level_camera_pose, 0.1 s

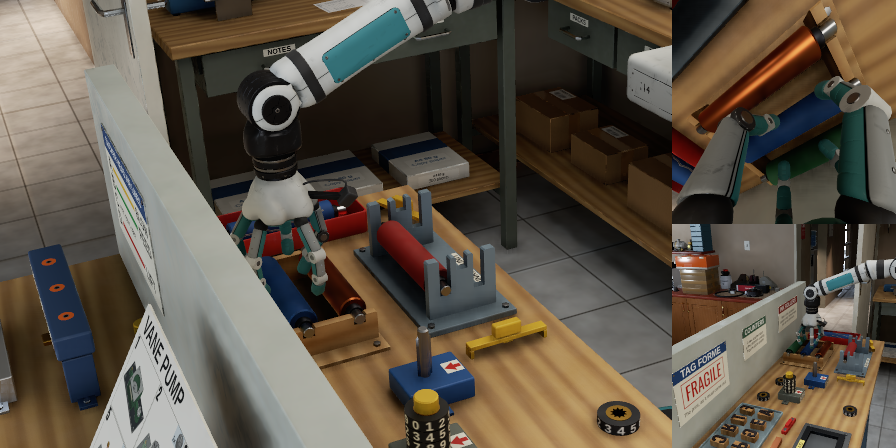R -132 758 1387, 0 100 0, -94 0 -35, 72, tips 0 -22 146, 64 -21 147, 32 45 147, -33 45 147, -64 -21 147. Base. Camera 844, -4 45 89, 100 8 0
R467690597500600500406500465072t500500500i500500500m500500500r500500500l500500500 B500500500

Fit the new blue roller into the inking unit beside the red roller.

Ri499500500r501499500
